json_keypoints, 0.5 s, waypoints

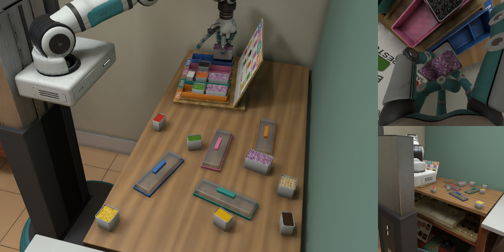R 497 610 111, -1 5 -100, -15 99 5, 48, tips 0 -36 147, 110 -36 130, 16 26 147, -16 26 147, 20 7 94. Base. Camera 810 -951 954, -22 74 -64, 95 30 2
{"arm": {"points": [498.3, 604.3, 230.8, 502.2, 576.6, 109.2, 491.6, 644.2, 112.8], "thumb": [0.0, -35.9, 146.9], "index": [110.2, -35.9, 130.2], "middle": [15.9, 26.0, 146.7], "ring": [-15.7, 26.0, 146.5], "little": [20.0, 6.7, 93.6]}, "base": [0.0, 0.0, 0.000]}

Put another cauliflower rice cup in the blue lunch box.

{"arm": {"points": [498.0, 604.2, 229.0, 500.7, 584.3, 107.7, 492.6, 637.1, 110.6], "thumb": [0.0, -22.8, 142.2], "index": [112.3, -36.8, 128.4], "middle": [12.3, 16.0, 143.1], "ring": [-11.7, 15.9, 142.4], "little": [20.0, 6.8, 93.3]}, "base": [0.0, -0.2, 0.000]}
